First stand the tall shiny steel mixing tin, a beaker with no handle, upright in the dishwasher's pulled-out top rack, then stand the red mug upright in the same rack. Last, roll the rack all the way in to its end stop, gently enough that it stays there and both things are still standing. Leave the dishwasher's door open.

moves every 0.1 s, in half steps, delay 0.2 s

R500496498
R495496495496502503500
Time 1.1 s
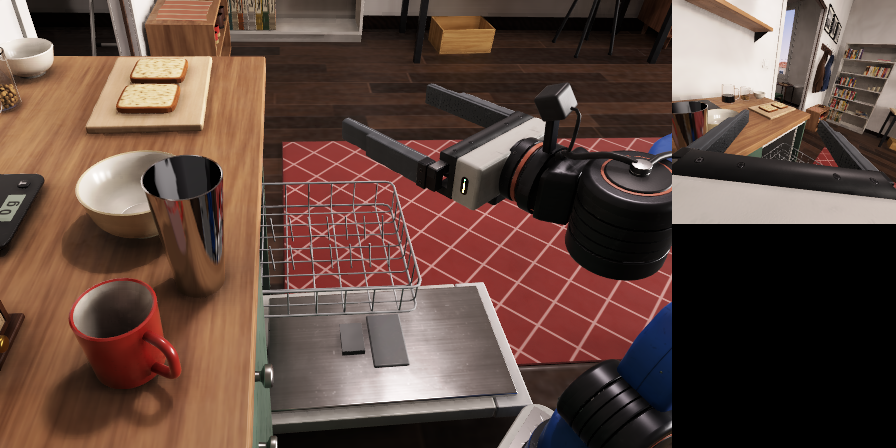C540 R519575394434507575575498566128

R487496492488504504500
R474494488477510507500
R461492483462518514500
R452494479448524520500
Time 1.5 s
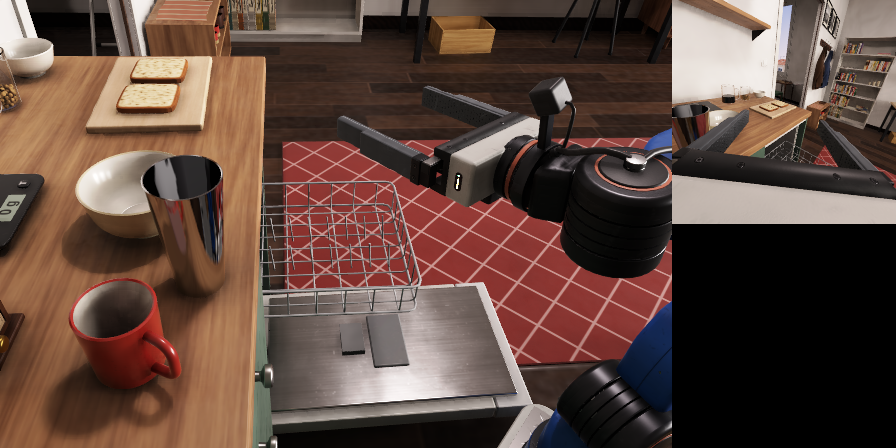C540 R518575393436511576577504564128

R450494479441530525500
R455494480437534527500
R456496478437534527500
R460496477437536527500
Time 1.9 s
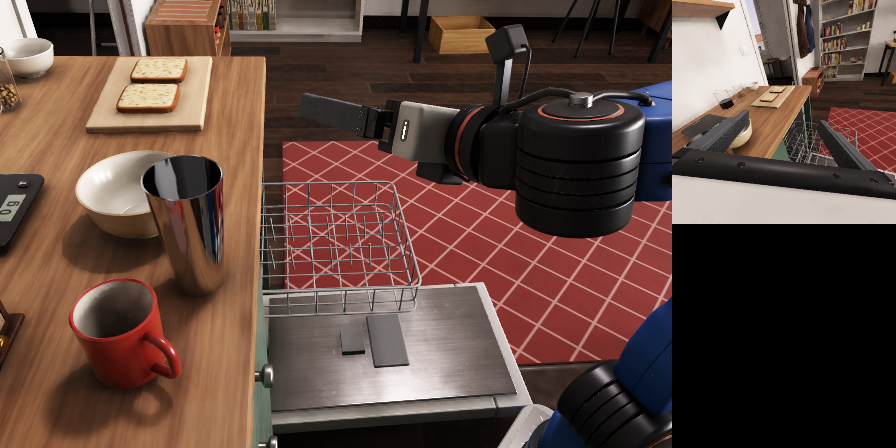C540 R508574390447532579584537541128

R460496477439538525500
R460496477439540525500
R460496475439540525500
R460494475441542525500
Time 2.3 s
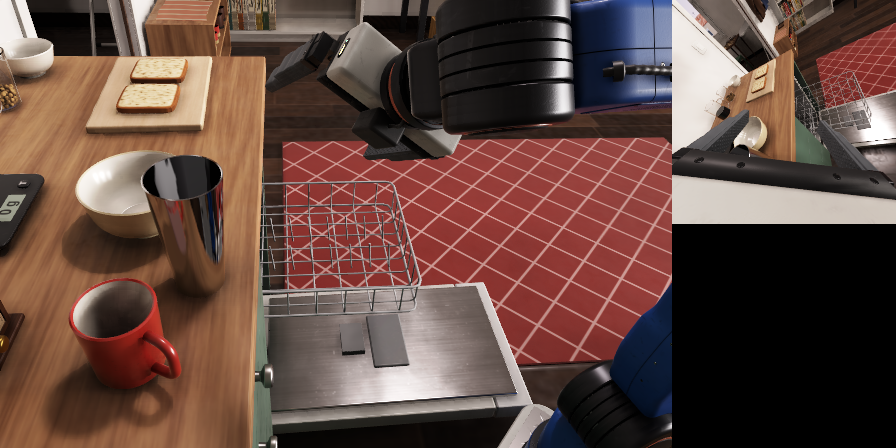C540 R499574385460558571579561495128

R460494475441542525500
R458494474441544523500
R458492472440544521500
R453492470442546519500
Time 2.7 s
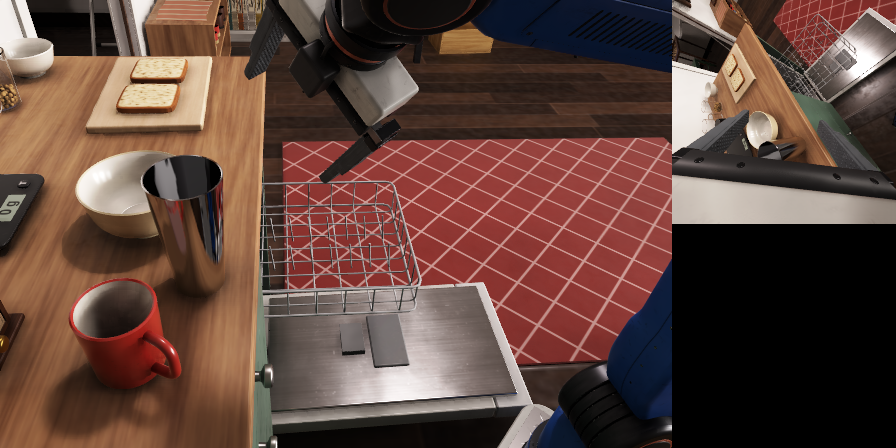C540 R490574381467579551558560445128

R453490470442546517500
R447492469441544515500
R445492468441542513500
R445494470451534509500
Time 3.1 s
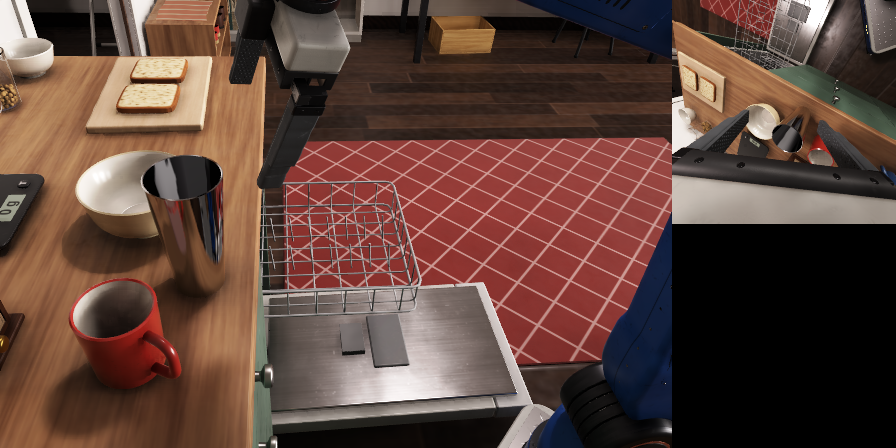C540 R480573375469592525526533409128

R448498475462526505500
R459502482476516503500
R474506490
R487504494
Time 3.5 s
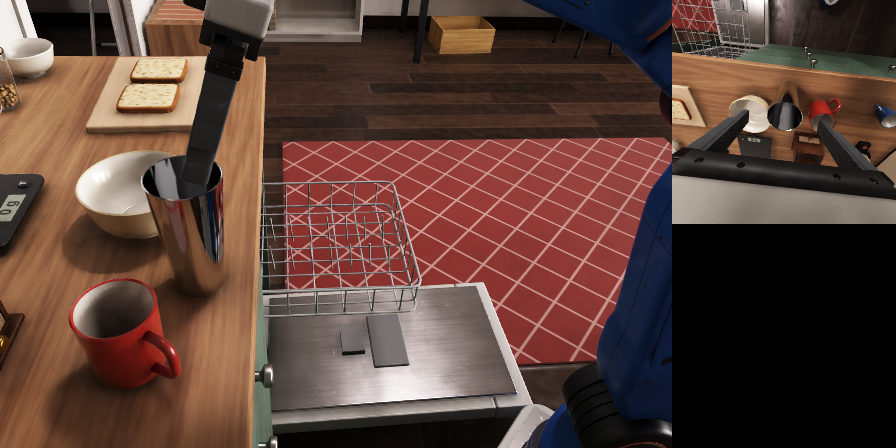C540 R468573369467594502502502400128

hold
hold
hold
hold
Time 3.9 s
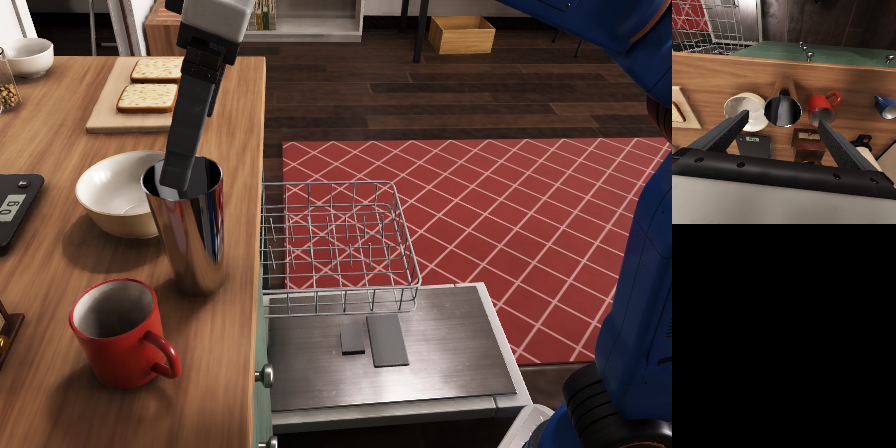C540 R466574368467594500501500400128

hold
hold
R504494497
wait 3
R500504500
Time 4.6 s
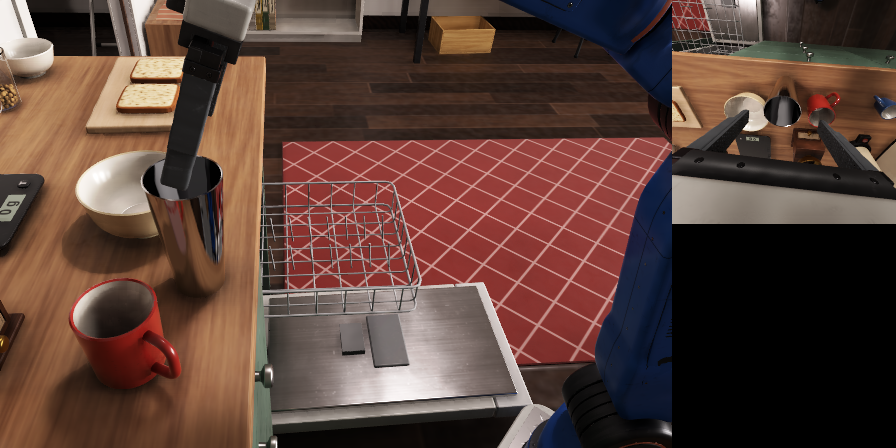C540 R466573368467594500501500400128

R496516499
R490534499
R484548498
R480558499
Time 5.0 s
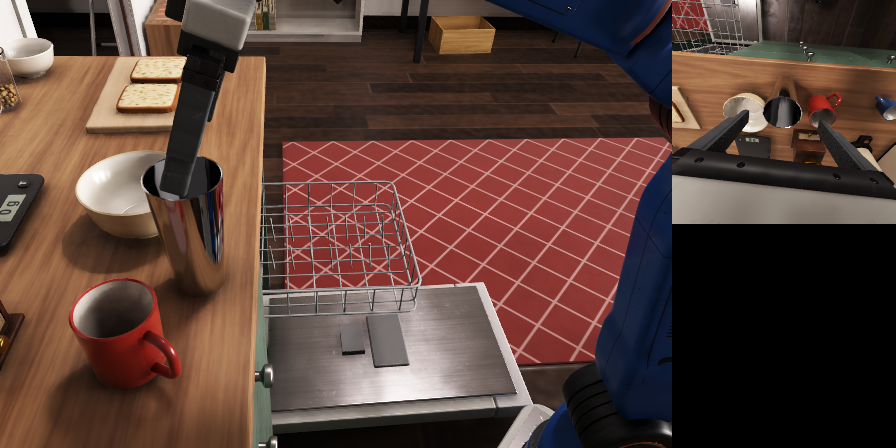C540 R465576368467594500501500400128

R480560499
R484552498
R486542498
R492528499
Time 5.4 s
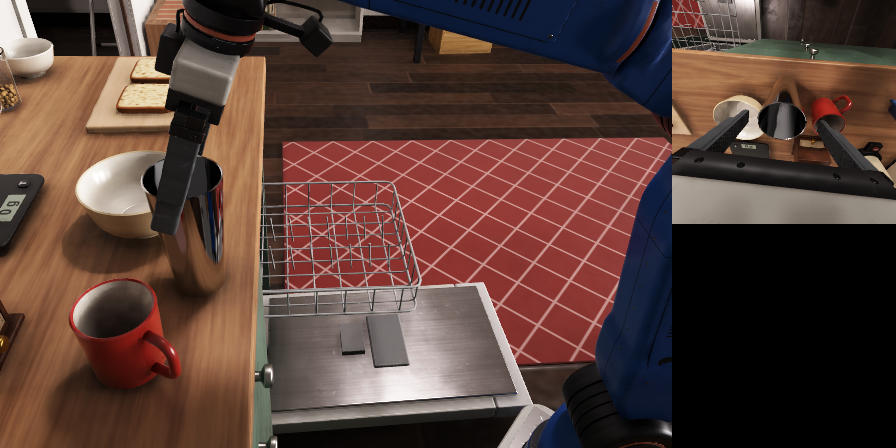C540 R461589368467594500501500400128

R496516501
R500502500
hold
R502496498500502500460
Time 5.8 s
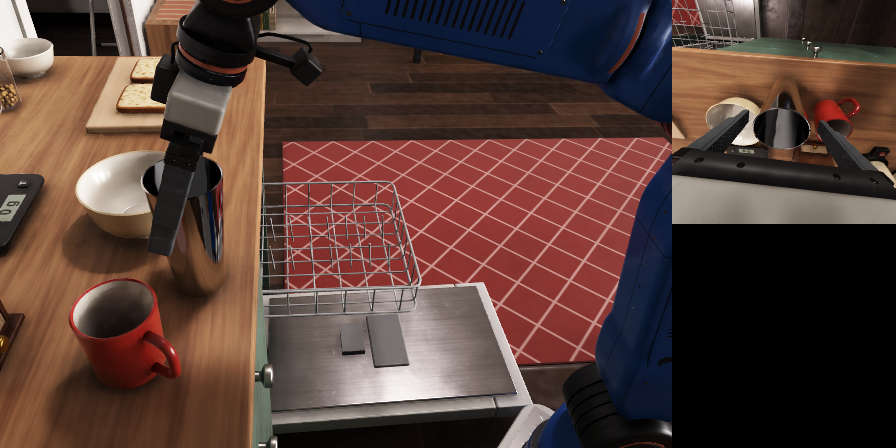C540 R459595368467594500501500400128

R502496498500502500460
R502496500500500500460
R502496500500500502460
R502498500500500502460
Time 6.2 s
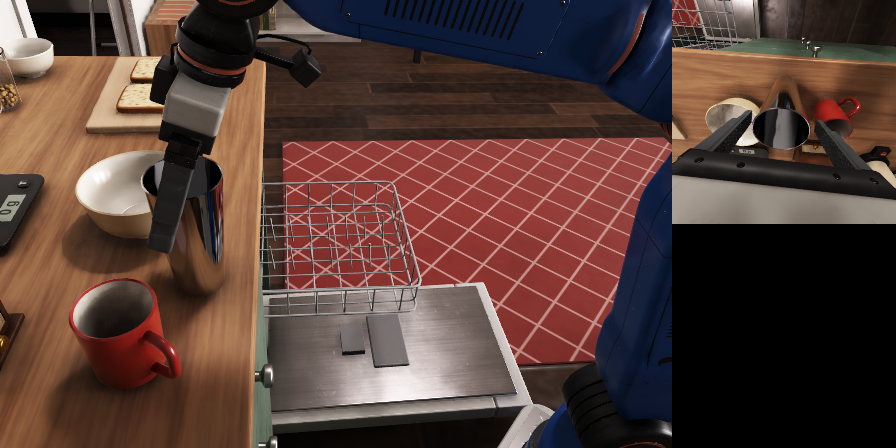C540 R459595368467594500500500400102

R502496498500500500460
R502498498500500500460
hold
R502496500500500500490
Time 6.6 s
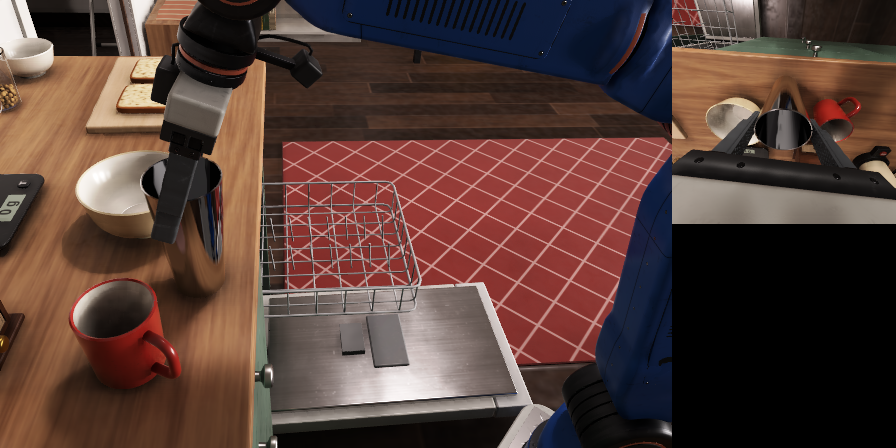C540 R459595368466594500500500400087

R502496500500500500490
R502496500500500500490
R504486499
R506476499
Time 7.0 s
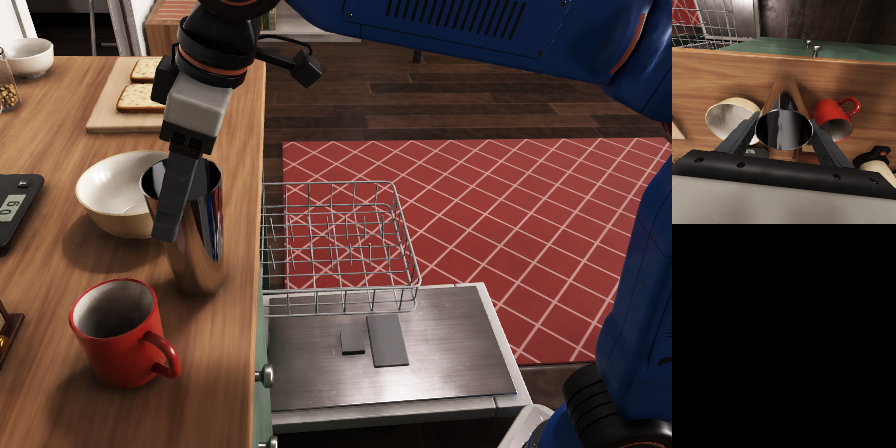C540 R459595368466594500500500400085

R508456499
R510444499
R510450499
R508466499
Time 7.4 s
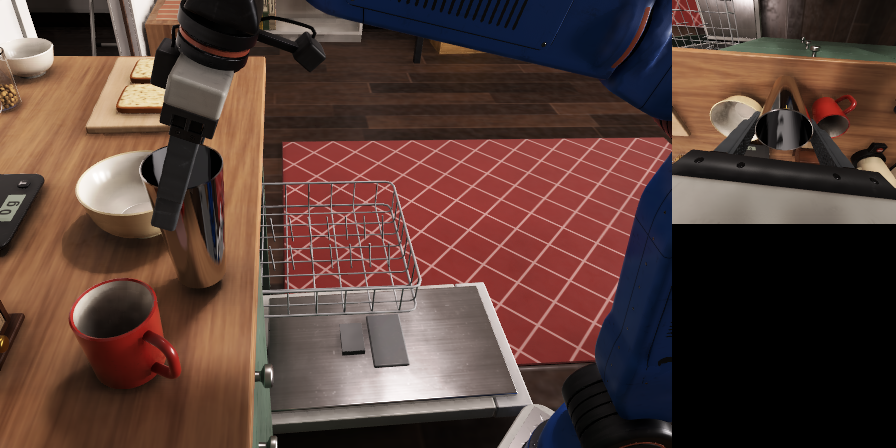C540 R460589368466594500500500400085

R504480499
R504490499
hold
hold
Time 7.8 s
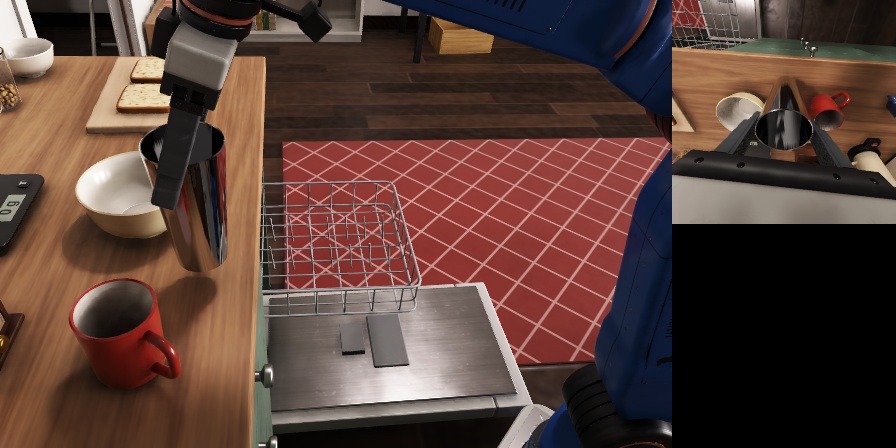C540 R461584368466594500500500400085

R507494509
R517494522500502500500
R533494544500504500500
R544494564500506500500
R554494581500510500500
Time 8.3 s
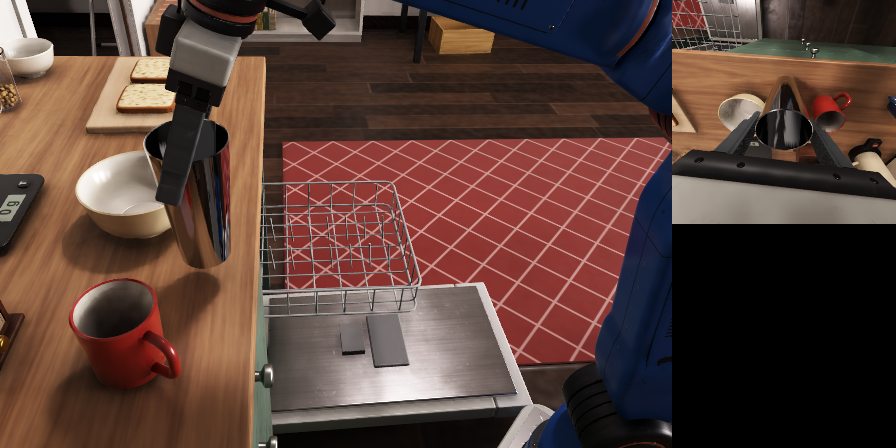C540 R462584370466594500500500400085

R562492592502512500500
R564494596502514500500
R562496596502516500500
R557504599502518498500
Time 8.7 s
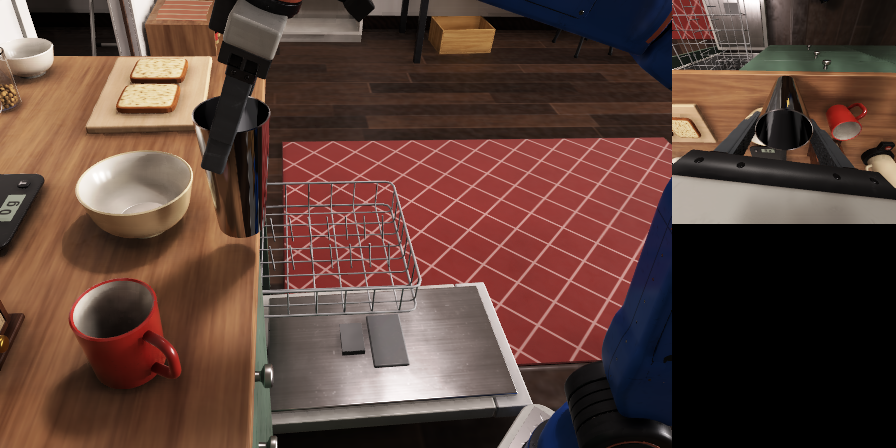C540 R472583386466594502494499400085

R553510601502518498500
R547520602502518500500
R543522603502520500500
R535530604502522500500
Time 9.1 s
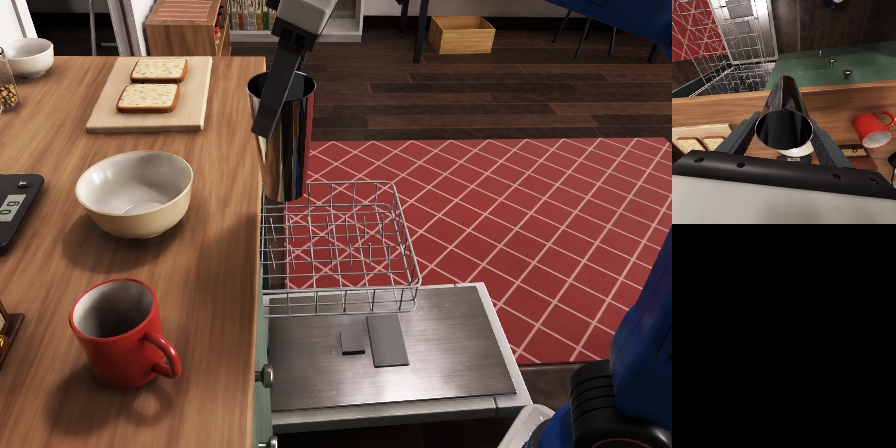C540 R484585407467594505482499402085

R531536603502522498500
R527542601502522500500
R523546602502522500500
R519548600502522500500
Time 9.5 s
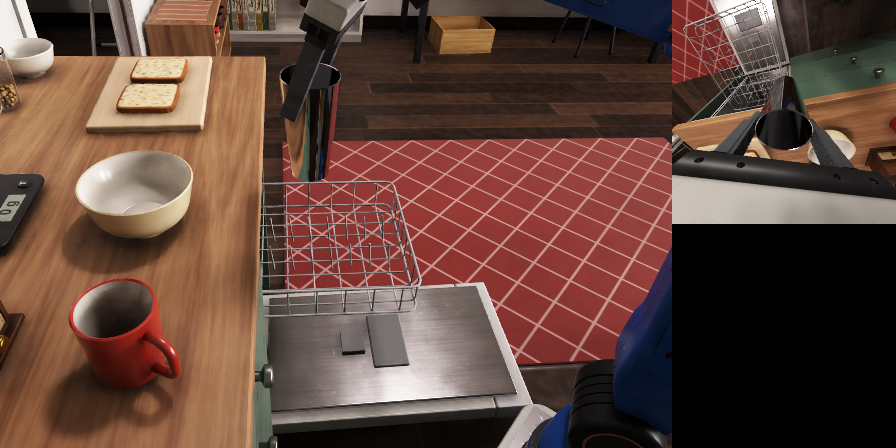C540 R492592429468594510468499405085

R517552601502522498500
R512554599502522498500
R510556598502520500500
R508558596502520500500
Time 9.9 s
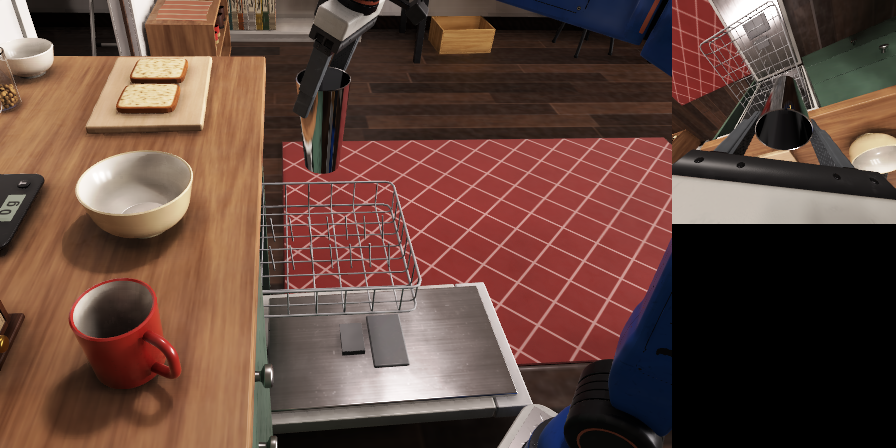C540 R496603451470594515454499411085

R508560594502520500500
R506562594502520500500
R506562594502518500500
R503562592502518500500
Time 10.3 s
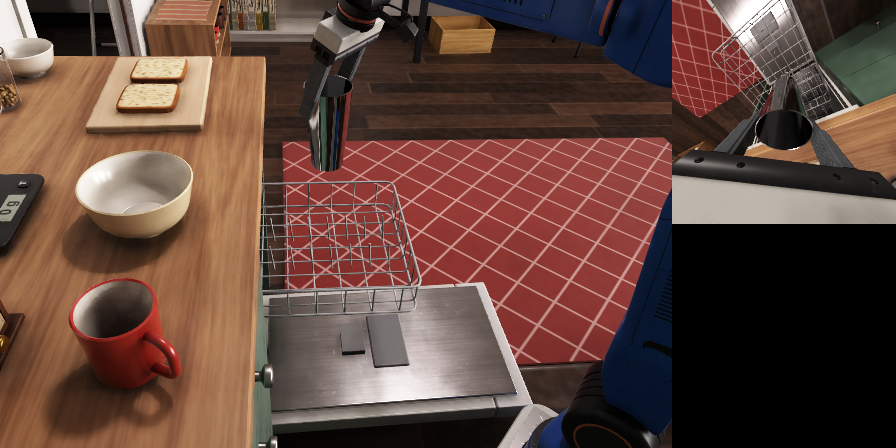C540 R498615471472594519442500419085

R505564590502518500500
R505568588502516500500
R504572586500514500500
R504576582500514500500
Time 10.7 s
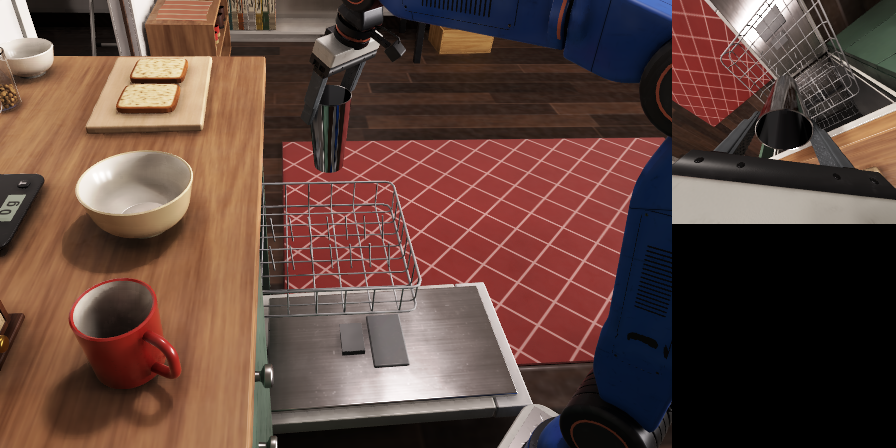C540 R500629491475594523432500427085

R503580578502512500500
R502584570502508500500
R501590561502506500500
R500598544
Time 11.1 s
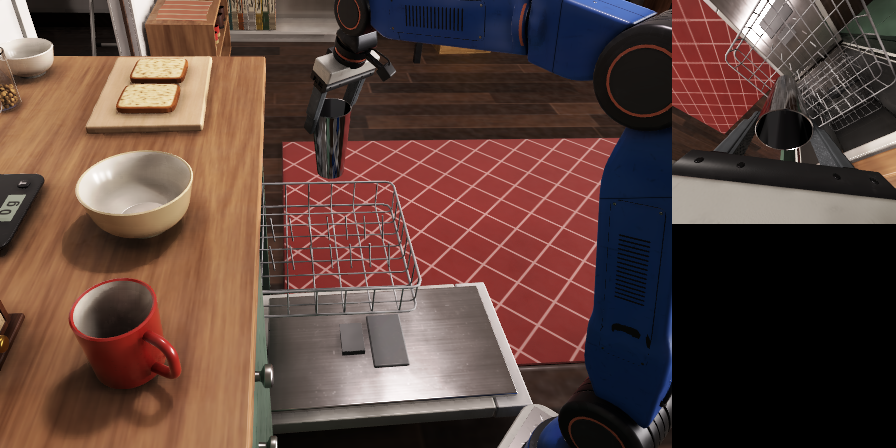C540 R501646508477594525425500434085

R500604526
R498604512
R498598502
R500586498
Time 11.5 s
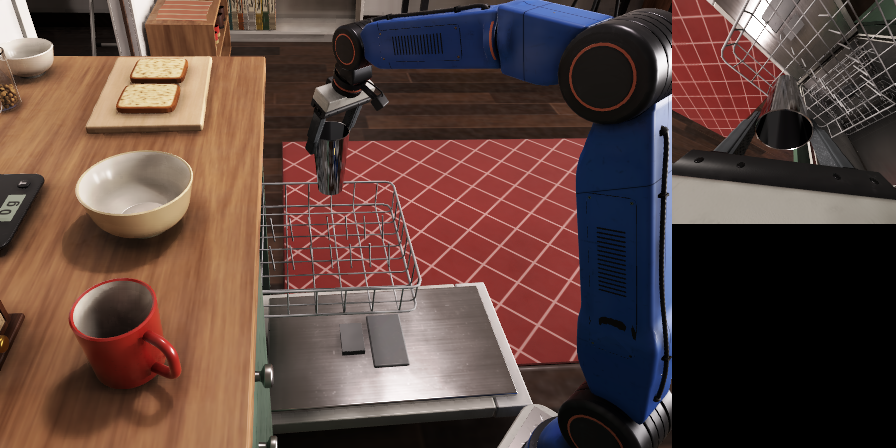C540 R501667519478594526423500436085

R499566496
R500542498
R500524498
R502506498
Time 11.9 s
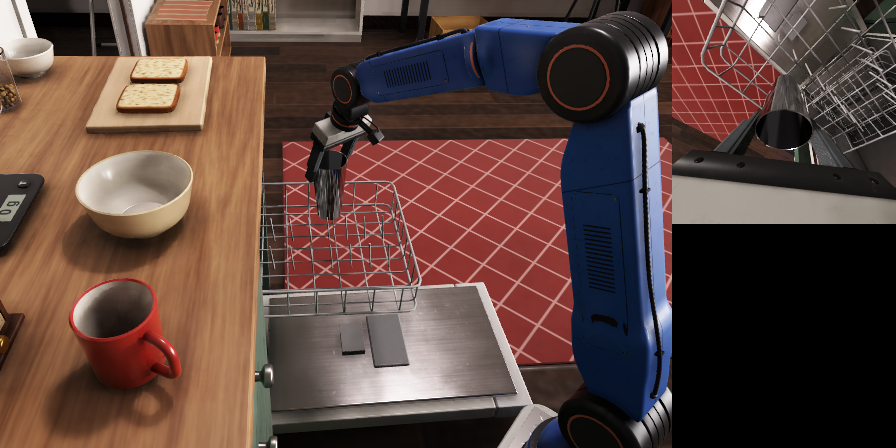C540 R501686519478594526423500436085

hold
hold
hold
hold
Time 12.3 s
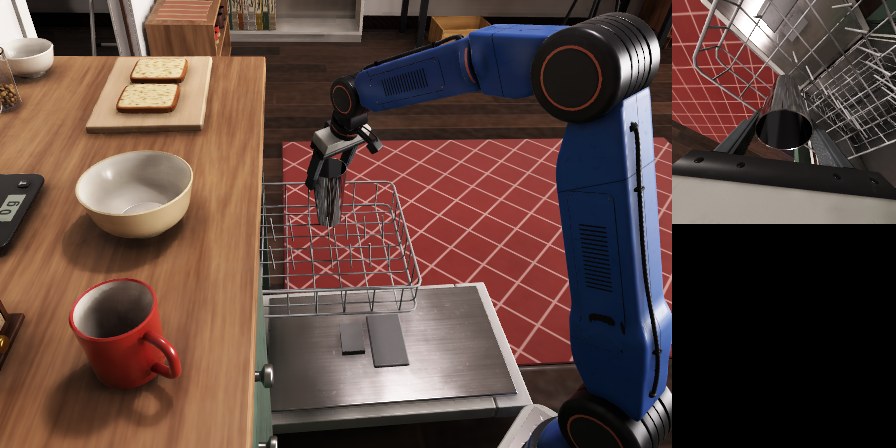C540 R501690519478594526423500436085

hold
R500494498
R498494498
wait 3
R500496498
R500502498
R502506498
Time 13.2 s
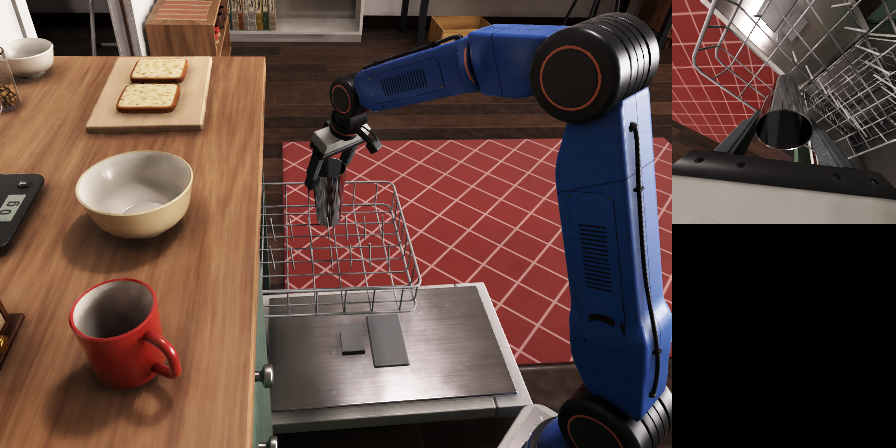C540 R501690519478594526423500436085

R502506498
R500506498
R500506498
R500494498
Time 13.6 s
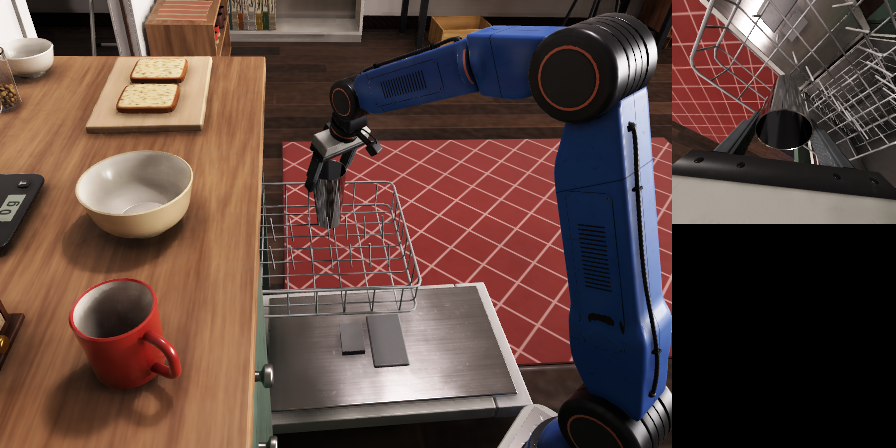C540 R501692519478594526423500436085

hold
hold
hold
hold
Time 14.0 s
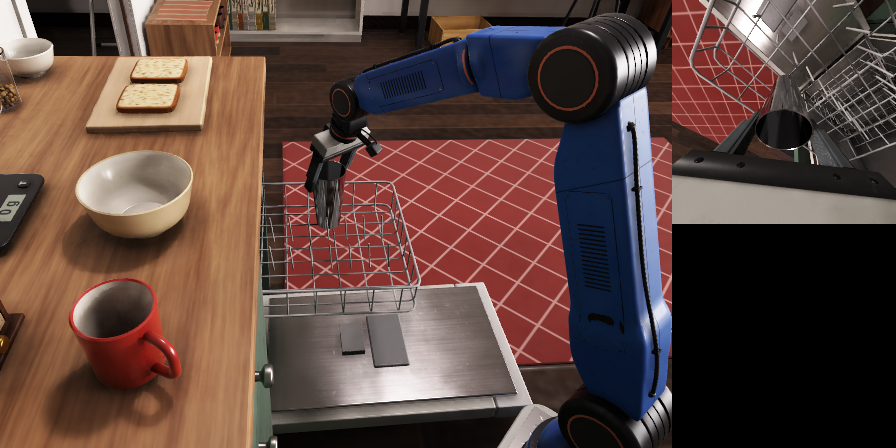C540 R501692519478594526423500436085

hold
R502496498500500500531
hold
hold
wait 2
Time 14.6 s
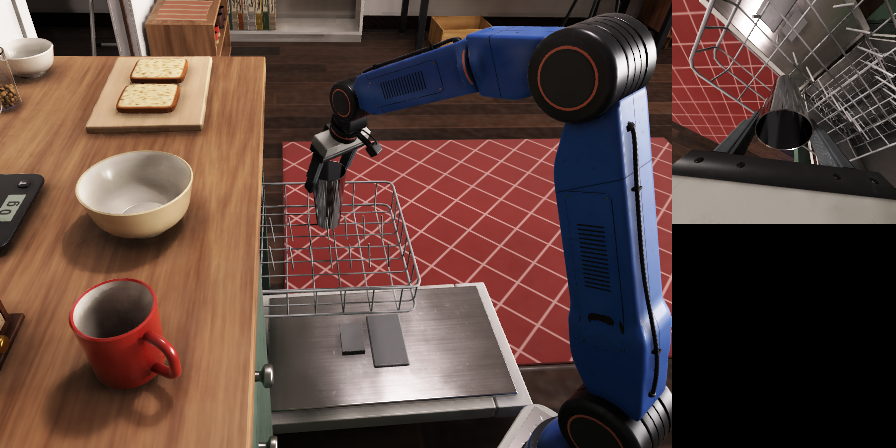C540 R501692519478594526423500436090

hold
hold
hold
hold
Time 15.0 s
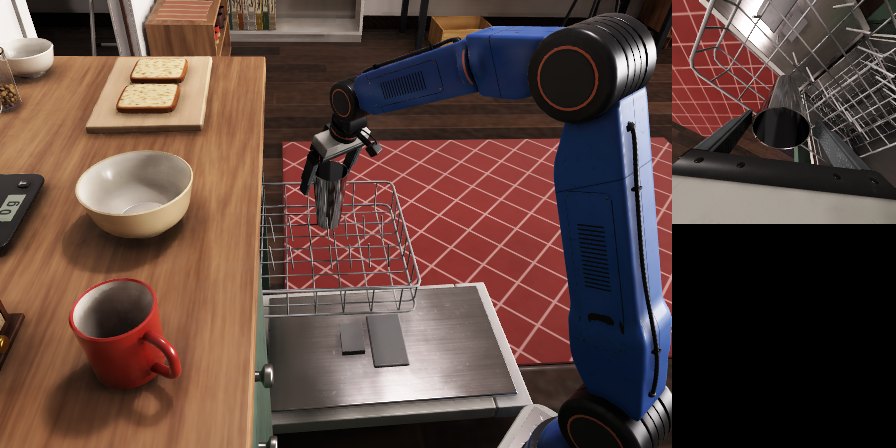C540 R501692519478594526423500436116

R501484496
R507468491
R512442484
R517422475
R517406461
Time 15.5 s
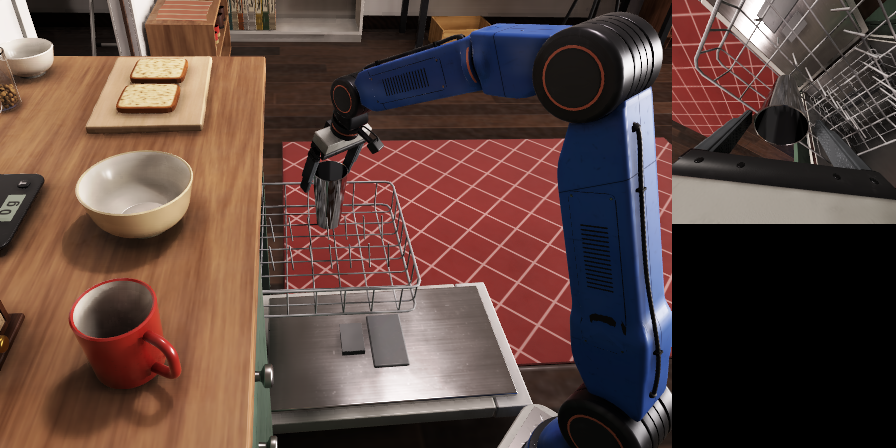C540 R502688518478594526423500436116

R515402449
R509406434500496498500
R503414421500492498500
R497420411498490500500
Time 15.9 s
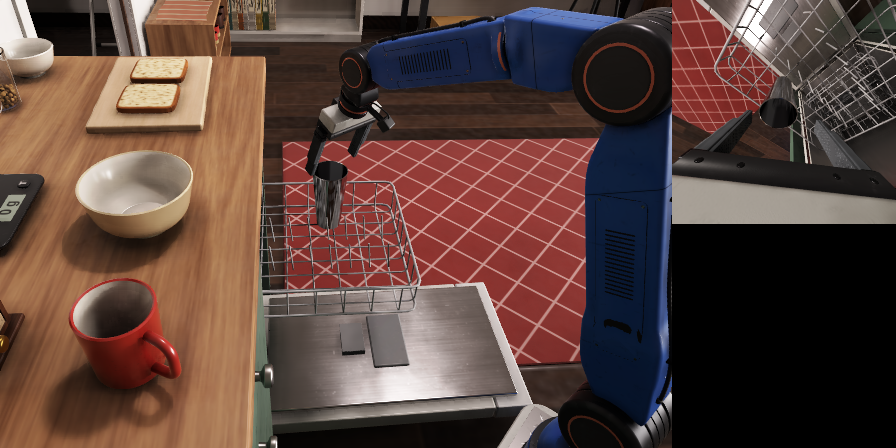C540 R505670510478594526423500436116

R497422408498488500500
R494426404500486500500
R492430402500486500500
R490432402498484500500
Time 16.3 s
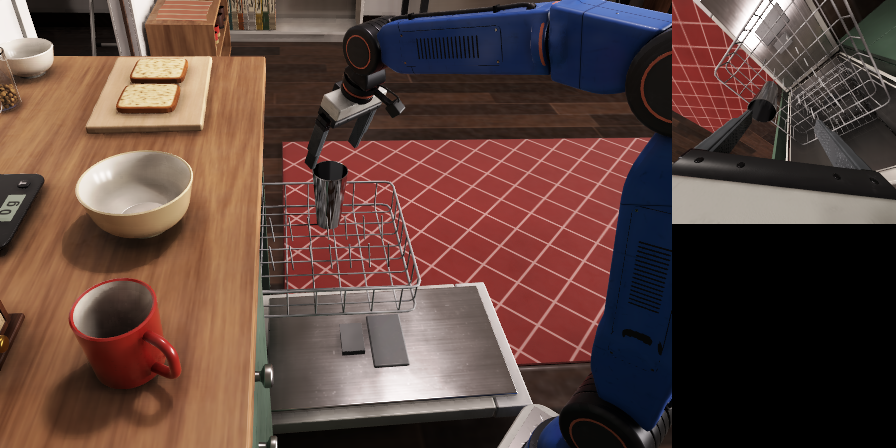C540 R504654492476594525429500430116

R490432402498484500500
R490432400498482500500
R489432398498482500500
R490432400498482500500
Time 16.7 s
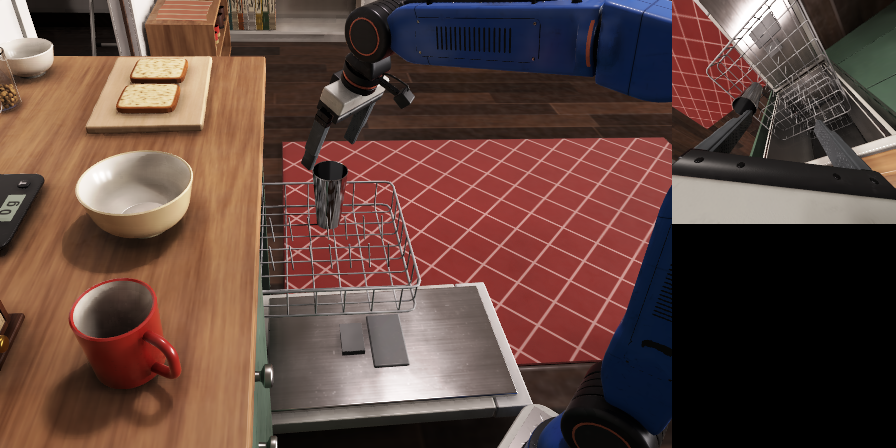C540 R502640471474594522437501423116

R490432400498480500500
R488434401498480500500
R485434399498480500500
R483434397498480500500
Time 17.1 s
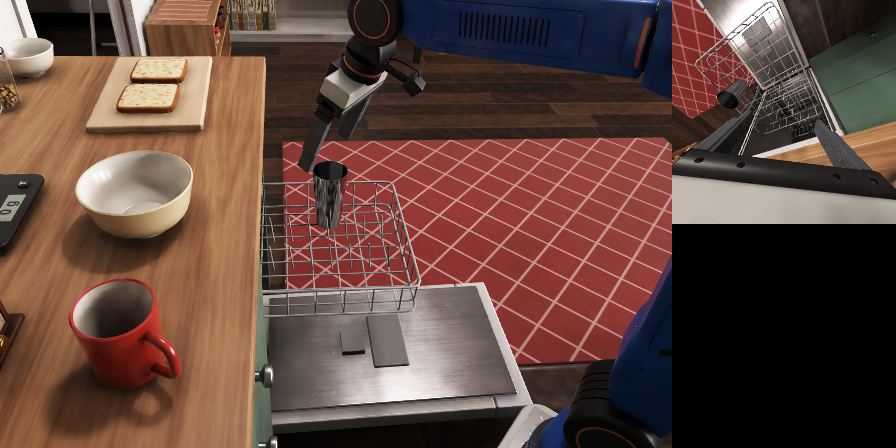C540 R500626451471594518448501415116

R481438396498478500500
R479440396498478500500
R477444396498478500500
R473448395498478502500
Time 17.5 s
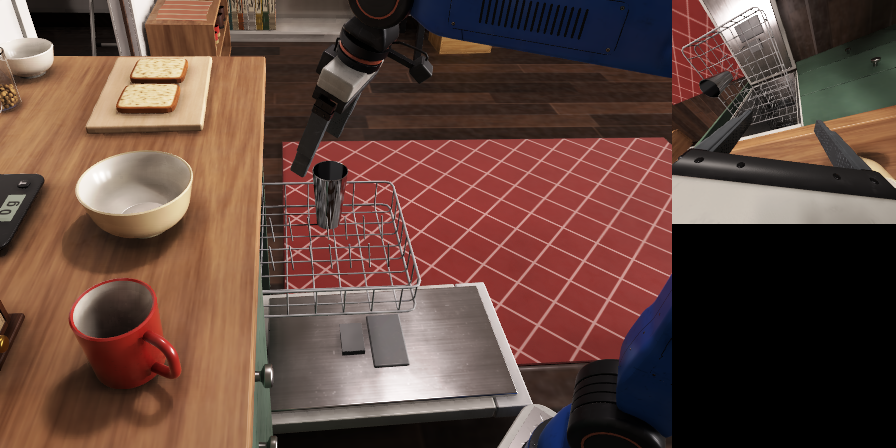C540 R497614430469594514461501408116

R468450393498478502500
R464450394498478500500
R462456392498478500500
R458460393498478500500
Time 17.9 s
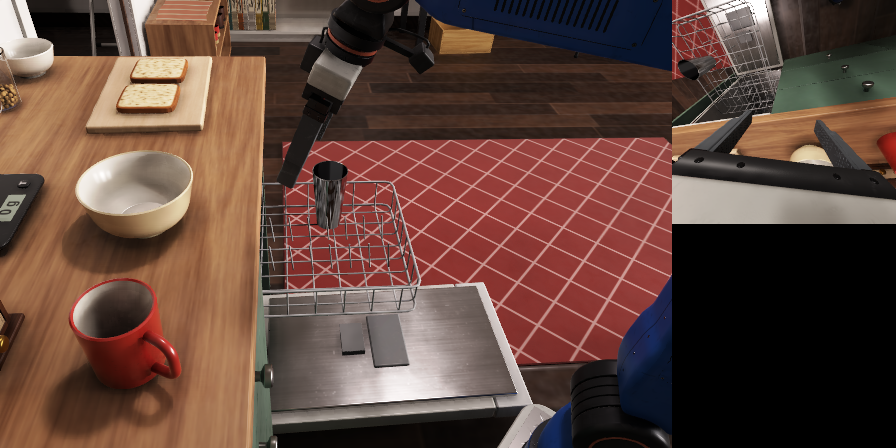C540 R491603408467594509475501403116

R454464393498480500500
R448470394498480500500
R446472393498480500500
R442478395498482502500
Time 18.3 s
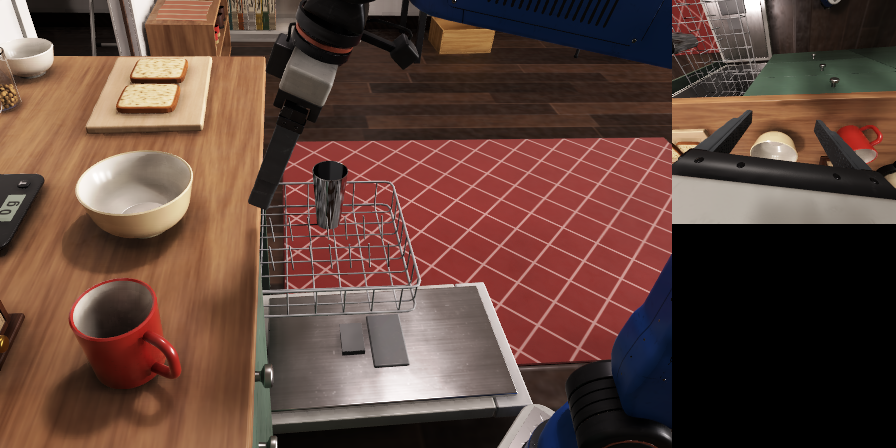C540 R482595386466594505489501401116

R440480395498484502500
R439482398498484500500
R439486398498486500500
R441488399498486500500
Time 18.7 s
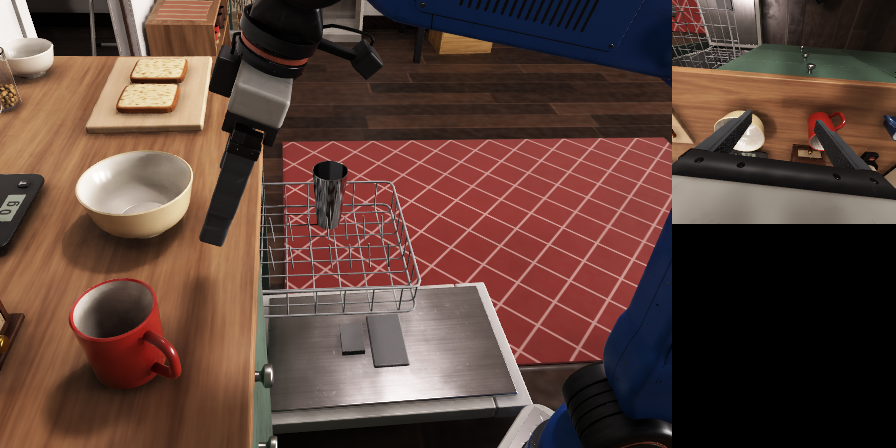C540 R471591365466594500502501400116

R444490405498488502500
R448496421498490502500
R459502437
R472508460498496500500
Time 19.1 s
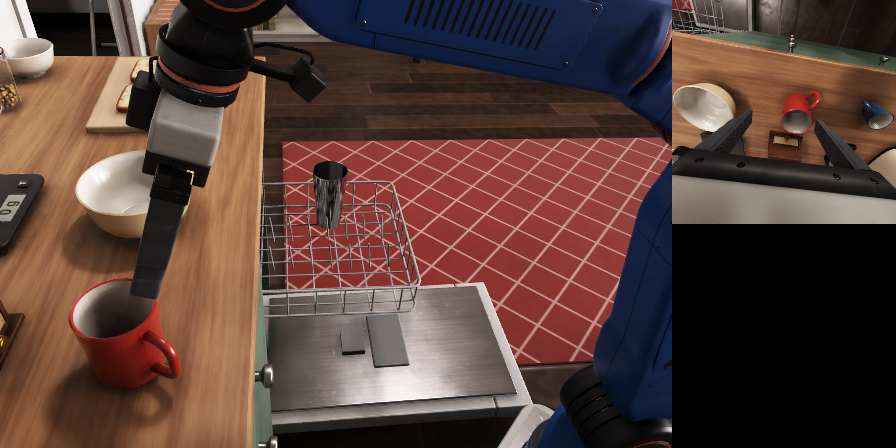C540 R459589345466594497511501401116

R485508478
R495504493
hold
R502496500
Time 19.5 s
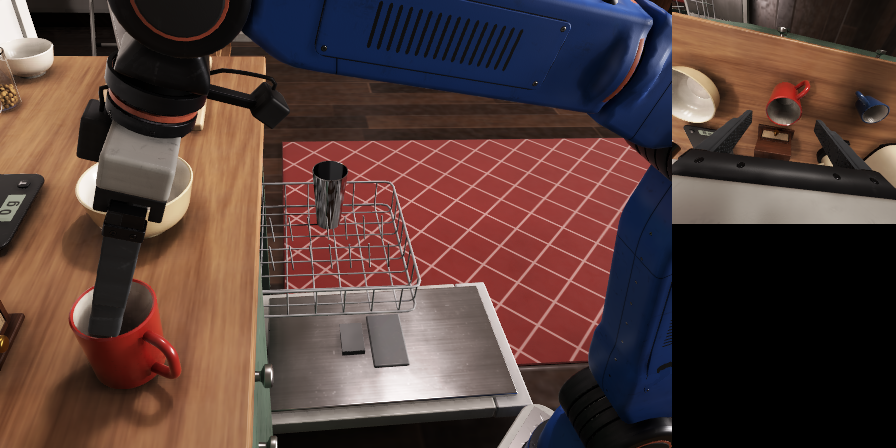C540 R453592338466594496513501401116

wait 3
R504496501
hold
R504496501
hold
